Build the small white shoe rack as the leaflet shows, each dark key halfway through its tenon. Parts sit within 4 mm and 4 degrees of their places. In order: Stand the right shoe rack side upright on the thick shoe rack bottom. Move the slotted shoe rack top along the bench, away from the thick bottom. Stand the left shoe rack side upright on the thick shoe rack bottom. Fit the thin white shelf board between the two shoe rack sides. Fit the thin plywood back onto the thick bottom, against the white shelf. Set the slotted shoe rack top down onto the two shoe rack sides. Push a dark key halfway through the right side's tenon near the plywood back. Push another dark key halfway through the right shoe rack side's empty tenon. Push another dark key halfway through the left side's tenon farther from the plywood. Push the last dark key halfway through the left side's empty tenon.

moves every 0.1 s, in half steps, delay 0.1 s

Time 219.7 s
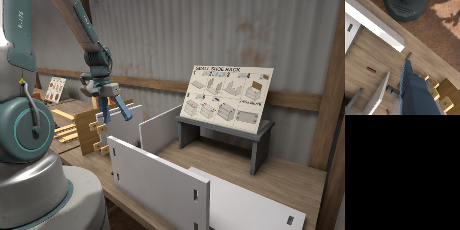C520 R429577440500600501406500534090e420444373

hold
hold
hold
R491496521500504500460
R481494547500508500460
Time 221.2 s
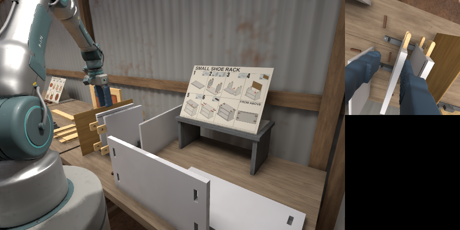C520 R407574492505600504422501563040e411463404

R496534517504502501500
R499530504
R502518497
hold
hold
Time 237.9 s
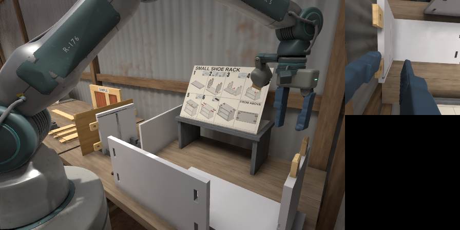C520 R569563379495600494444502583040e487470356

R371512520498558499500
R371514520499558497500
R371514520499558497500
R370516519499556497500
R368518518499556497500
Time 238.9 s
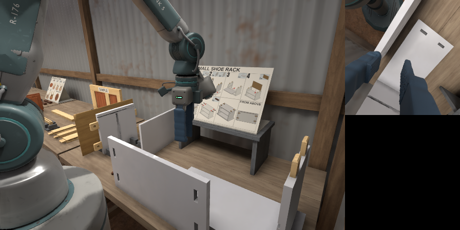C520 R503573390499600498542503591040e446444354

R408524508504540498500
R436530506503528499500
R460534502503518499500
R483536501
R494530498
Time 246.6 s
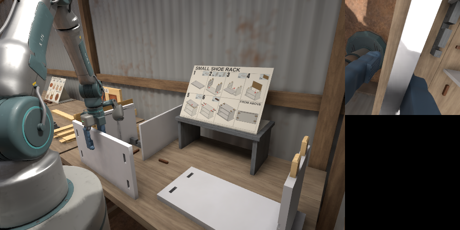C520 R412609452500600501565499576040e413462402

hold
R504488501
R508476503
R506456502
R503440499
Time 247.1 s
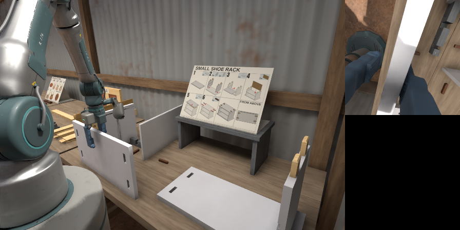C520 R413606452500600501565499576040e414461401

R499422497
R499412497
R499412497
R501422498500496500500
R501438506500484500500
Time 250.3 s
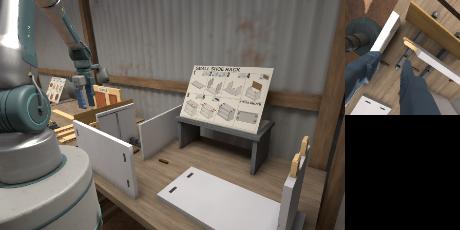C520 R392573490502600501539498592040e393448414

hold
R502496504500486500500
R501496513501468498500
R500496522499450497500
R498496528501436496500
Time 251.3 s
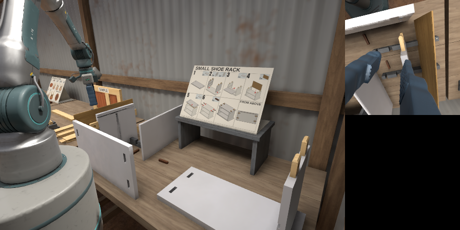C520 R392572501505600504458498591040e392451420

R501506527501438498500
R502520518501454498500
R502532511501470498500
R503534507
R502532501
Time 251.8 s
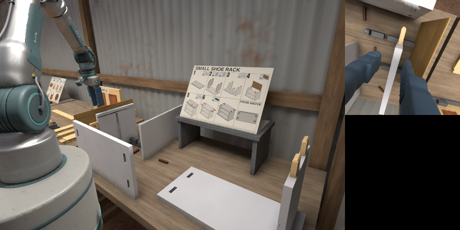C520 R392578507505600506424500565040e392455426

R502518497
hold
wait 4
R501496498
hold
R501498498
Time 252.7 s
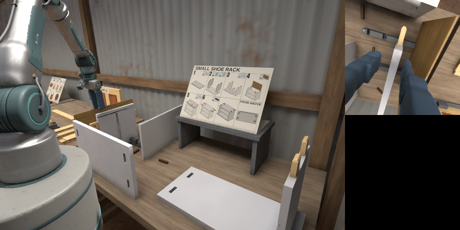C520 R392581507505600506424500565040e392457429

R501498498
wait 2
R505508496500498500500
R507520497
R508536498
R508546498
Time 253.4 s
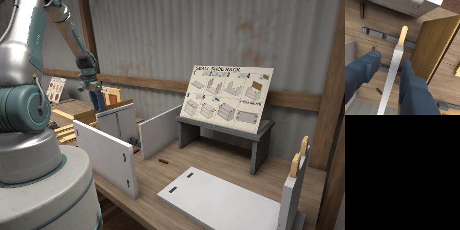C520 R393584508505600506424500564040e392458430

R508560498
R507566500
R506568499
R506564499
R504550498
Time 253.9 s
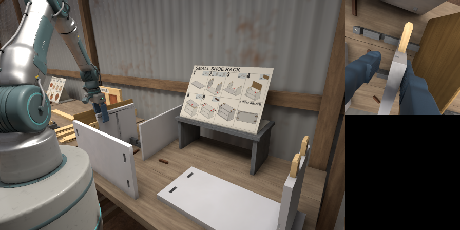C520 R394601508505600506423500564040e393465439

R504534498
R501516498
hold
hold
R502496497500498500473
hold
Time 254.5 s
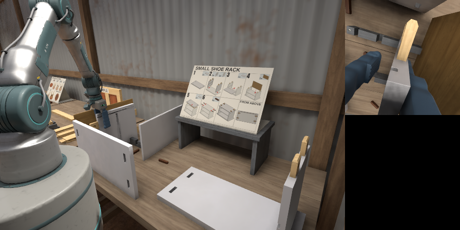C520 R395608508505600506424500564040e393469443

hold
hold
hold
hold
R503496499
R510486507504500498500
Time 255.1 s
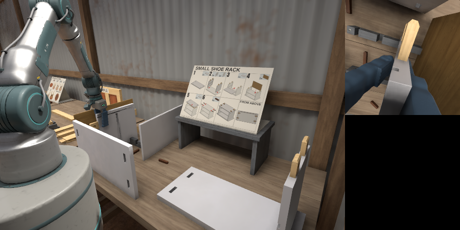C520 R395608508505600506423500564018e393469443

R519472518509500494500
R529458532514500490500
R537450542516500487505
R546444550518500483500
R547444555520500484500
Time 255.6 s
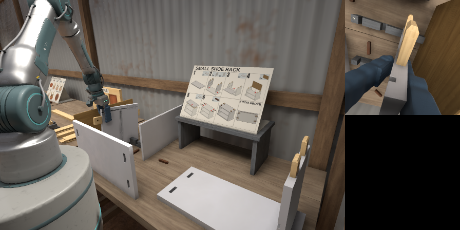C520 R400601514510599513423499564018e394467441

R551442558521500483500
R552444559518500483500
R554448563520500484500
R556458564521500483500
R556462564521500483500
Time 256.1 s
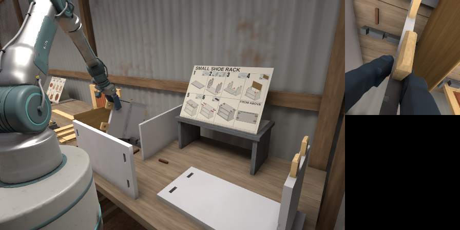C520 R413589530523593528423500564018e396465439

R553468561517500485500
R544476549515498488500
R533482534512498489500
R518488517
hold
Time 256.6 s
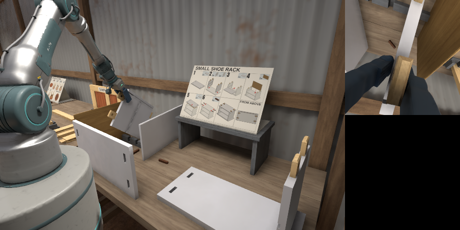C520 R425582544533586540423500564018e399468442

hold
R501496496501500498490
hold
hold
hold
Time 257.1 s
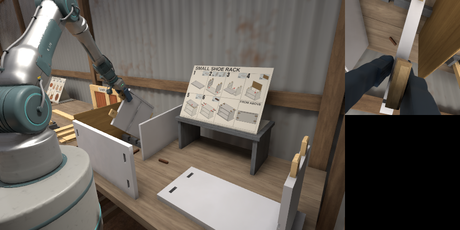C520 R426582545534585541423500564018e399468442

R501494496500500500500
R501484496498500503500
R501470496494500506500
R501450496491502506500
R499440497490500508500
R498444496492500509500
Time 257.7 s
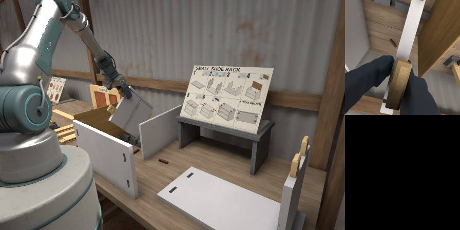C520 R426576544530588536423500564017e400467441

R499454497493500507500
R501472496
R501484498500500500500
hold
hold
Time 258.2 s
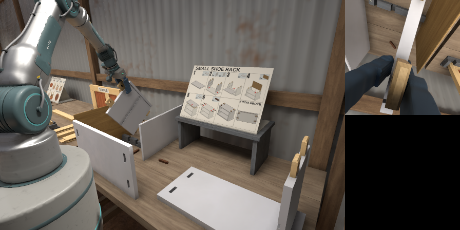C520 R426569544526591531423500564018e401465439

R503472492503502499500
R504448486504504498500
R515420477
R529406467502502497500
R550394461501498496500
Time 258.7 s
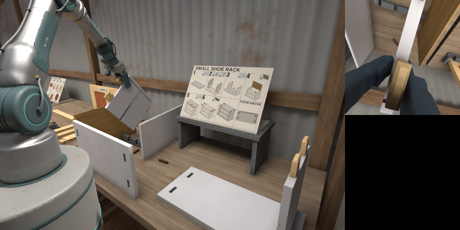C520 R427559541527591532424500565018e401461435

R560392456498496496500
R569396450498494496500
R573402445499492497500
R575406437498494499500
R576410433498496499500
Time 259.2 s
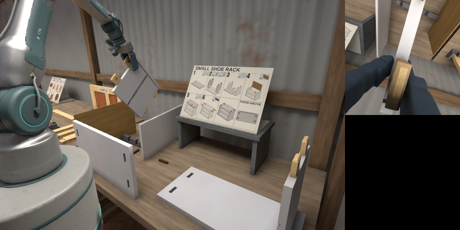C520 R444533529527591532421502561018e405451419

R579420428
R579432421500500500500
R580450409499502502500
R578468401498504503500
R574492393494506506500
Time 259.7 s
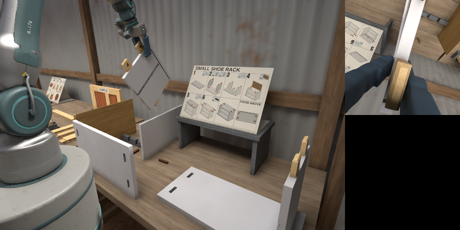C520 R464517509525592531420501561018e409445404

R567510391489508505500
R559530390488508507500
R550540389487508508500
R542546386486506510500
R538548386484504509500
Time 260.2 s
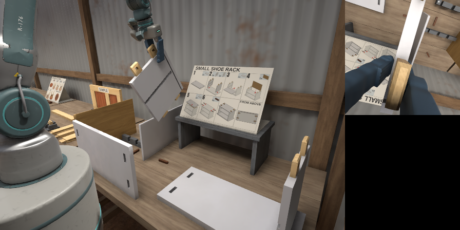C520 R481524480519596522424500565018e411442393

R531550384487502508500
R526554385489500509500
R520556386490500508500
R516560388488500507500
R513566391491498506500
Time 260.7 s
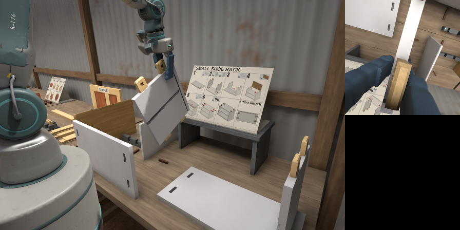C520 R489540451511598513424500565018e413441386

R509570396494498506500
R506572408
R501572426494500501500
R496566452
R496558473
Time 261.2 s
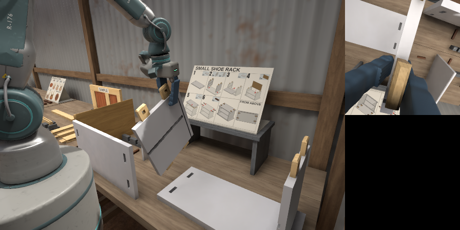C520 R492560428509599510423500564018e417441382

R498542489
R496526495
R497508498
hold
hold
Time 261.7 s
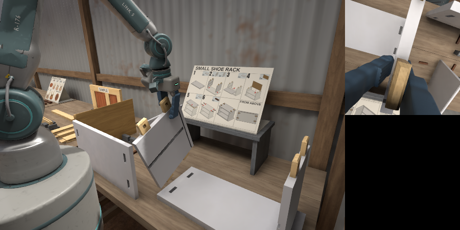C520 R492569425508599509424500564017e422443385

hold
R496494499499500502500
R498496499
R502500494
R507504490
R509508487
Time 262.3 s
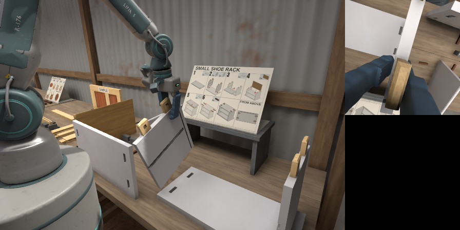C520 R492570425508599509424500564018e423443385

R512510486
R511508488
R508506488
R504502491
R502498494
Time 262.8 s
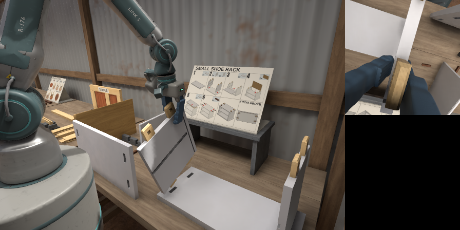C520 R495574422508599509423500564017e427444385

hold
hold
R497494498
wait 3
R493494500
hold
hold
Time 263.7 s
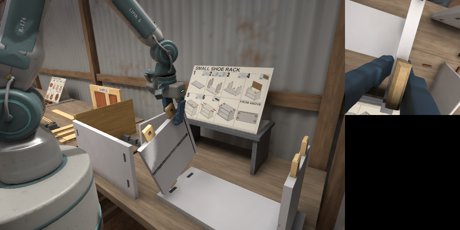C520 R496574422508599509424500564017e428445386

R497492498
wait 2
R497496498
R495500497497500501500
R495506497
R496510499
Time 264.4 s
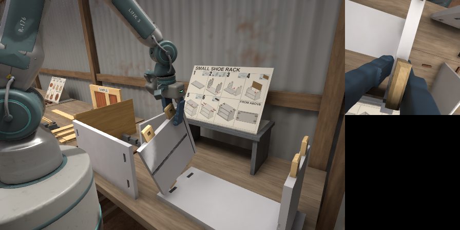C520 R495575422508599509424500565017e428445386

R496510499
R497510498
R504510508495500504500
R514510519490500508500
R523512530485500512500
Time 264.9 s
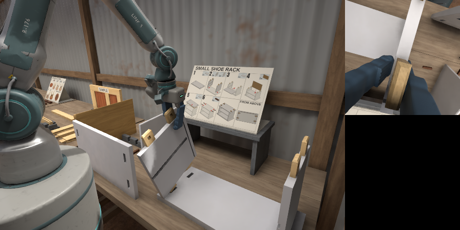C520 R495579422507600507424500565018e431446388

R527514532484500513500
R527518535485500512500
R526520534485500512500
R524524533486500510500
R523524530488500511500
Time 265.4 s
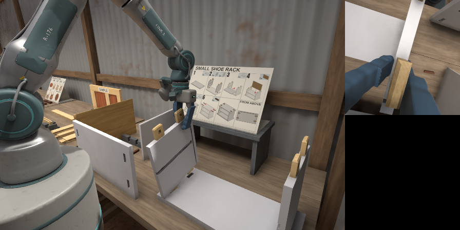C520 R503584431494600492424500564018e445456400

R521526526489500509500
R519524522490500508500
R512518518492500504500
R507514512495500504500
R502508504
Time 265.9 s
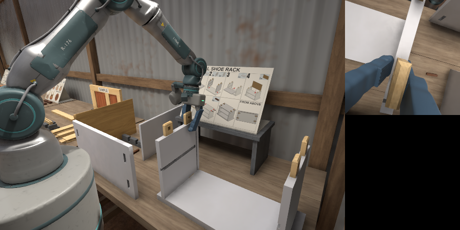C520 R509590439484597481424500564018e456468409

R500506500500500500500
R498504499
hold
hold
R497504501501500498522
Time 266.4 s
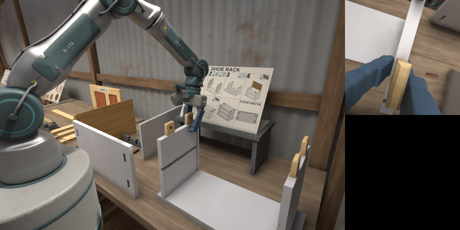C520 R510591439483596480423500564017e457471411

hold
hold
hold
hold
hold
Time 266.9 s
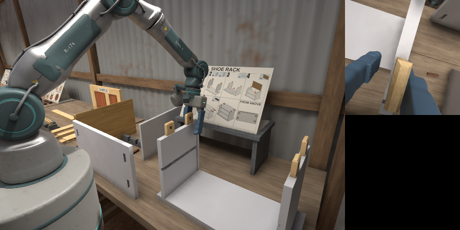C520 R510592440484597480423500564040e457471411

hold
hold
R496482502
R496464507
R502438511
R509418516
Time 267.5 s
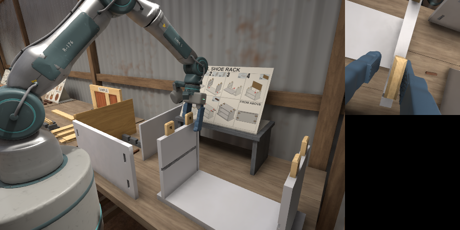C520 R509588441484597480423501564040e456469410

R512406518
R512406518502500501496
R509422518
R506442523
R492470548501500498500
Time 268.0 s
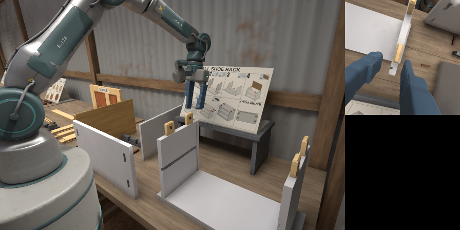C520 R513566446484597481423500564036e451465408

R480490573502498497500
R467508600504496498500
R461516616505496496500
R458522621506496494500
R456522620509496494500
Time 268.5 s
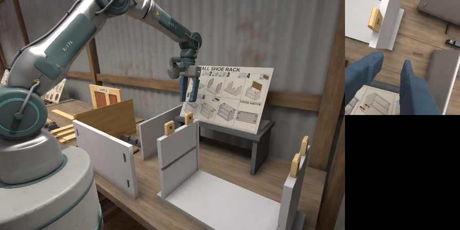C520 R507566469487598483422500563036e450469418

R456524620509498494500
R456526620509498494500
R454530620512496493500
R452530619513496492500
R452530619513498492500
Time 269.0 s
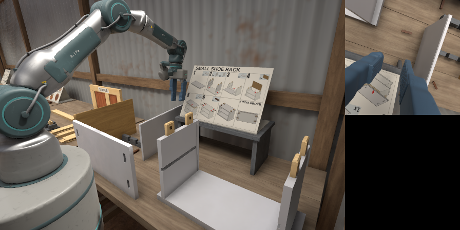C520 R496574501492599489420500560036e446479434

R453532618513498492500
R454534609513498492500
R460536593513498492500
R470540567512498493500
R482544541508498496500
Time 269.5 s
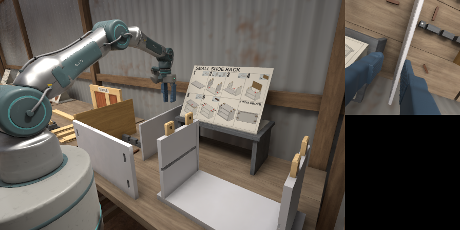C520 R485583529499600498419501559036e440494448

R493540517
R498530503503500499500
R499516497
hold
hold
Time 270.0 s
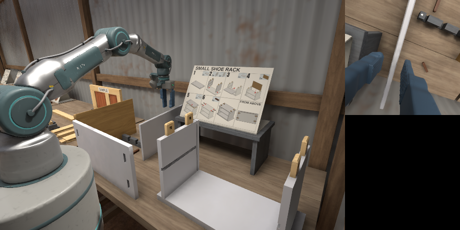C520 R484591533501600501419500558036e439499452

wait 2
R501508491
R503522485
R497540479
R489552476
R483562475
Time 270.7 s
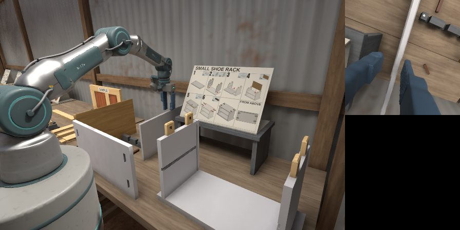C520 R484596531501600501419500558036e440499451

R482566473
R482568473
R483562475
R488550478
R491534484
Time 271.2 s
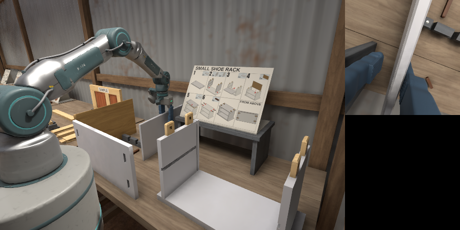C520 R480614524501600501419500558036e440500452

R494516491
hold
hold
R499496497500500500464
hold
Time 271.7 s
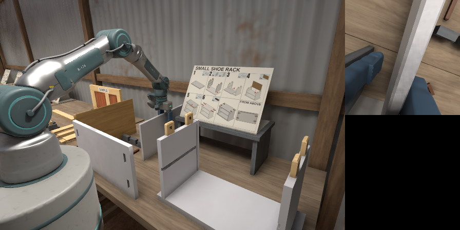C520 R479619523501600501419500558036e440501452

hold
R497498498
hold
hold
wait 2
R497484498
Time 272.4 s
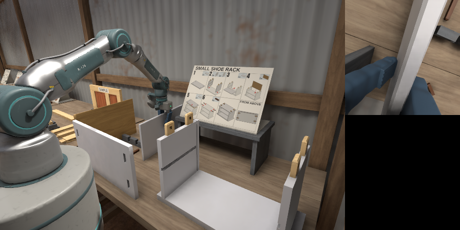C520 R480618523501600501419500558011e440501452

R497470498
R498448499
R500436500
R500436500
R498450499
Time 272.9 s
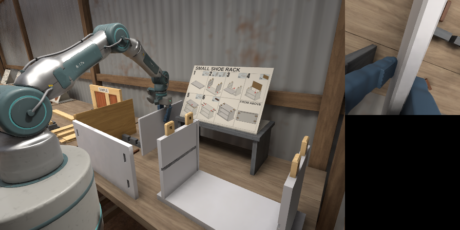C520 R479609522500600501419500558011e439496450

R498470499
hold
hold
hold
R496470492
R490444486
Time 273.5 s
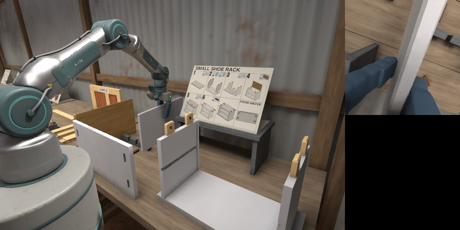C520 R479605523500600501419500558011e438493449

R484414470502502504500
R478400454501504510500
R477390437502506516500
R477392422504508519500
R479398412504510522500
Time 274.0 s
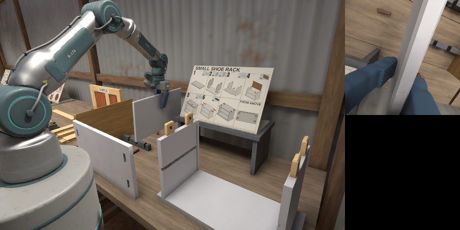C520 R476588516496600502420496560011e435477439

R482402404505510525500
R485408399507512526500
R490414395509514525500
R498418391511516524500
R506424389512520522500
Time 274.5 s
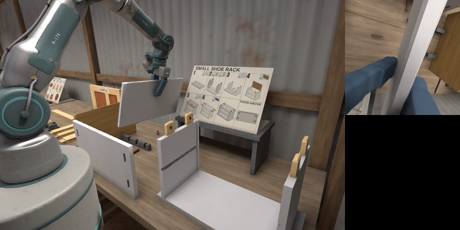C520 R472562490474596512430473566011e433458416

R515432387513522521500
R520438383515524517500
R525446382514526514500
R526452381516526513500
R529460380516528513500
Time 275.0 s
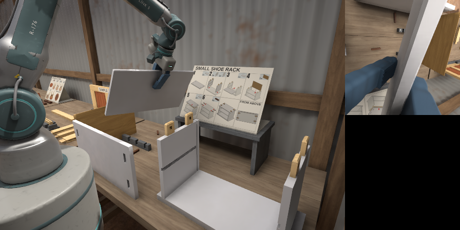C520 R476546461464588531451453573012e429446392

R529464377518530512500
R530470376519532511500
R530476376523532508500
R529484377526532508500
R529490377527534506500
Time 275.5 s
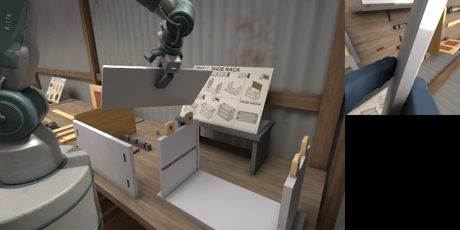C520 R484538429468576556476436573012e423442375

R529500377528534504500
R528508379529534500500
R525520380530534498500
R521532382530534498500
R517546384528534497500
